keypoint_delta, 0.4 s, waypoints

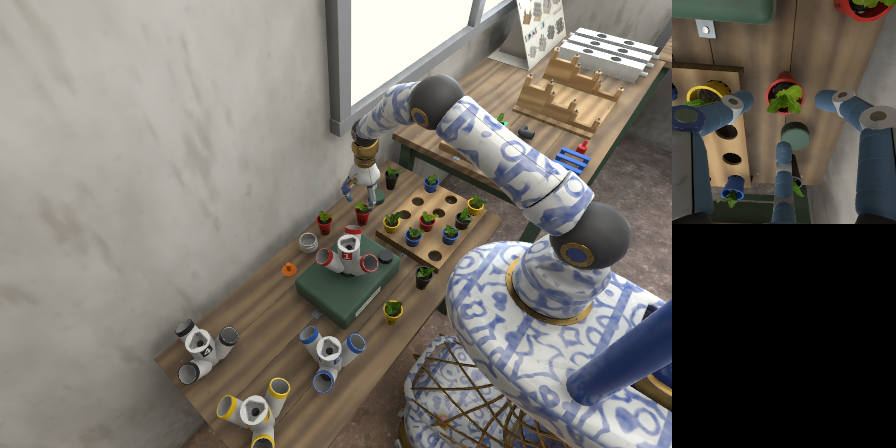R 61 862 823, 1 100 0, -39 0 92, 65, tips 0 -40 147, 35 21 147, -35 20 147. Base. Camera 980, -2 77 64, 100 3 0

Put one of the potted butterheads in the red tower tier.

R499553502497501505501501495t500502500i498499500m502499500 B500500500
